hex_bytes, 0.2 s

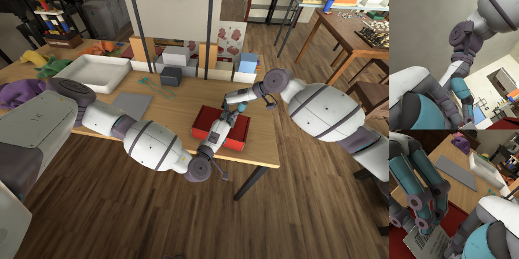R 170 533 497, -5 100 5, -93 -6 36, 0, tips 20 53 151, 30 64 154, 6 62 153. L 139 514 422, 39 51 77, -23 86 -45, 10, tips 22 -42 153, 30 -73 154, 6 -74 155. Base. Camera 630, 0 79 61, 100 0 0

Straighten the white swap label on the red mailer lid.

800800800800800800FFF8008008008008008008008008008067F880080280D808C4C7FA87D8008007A48008007B1800800800800
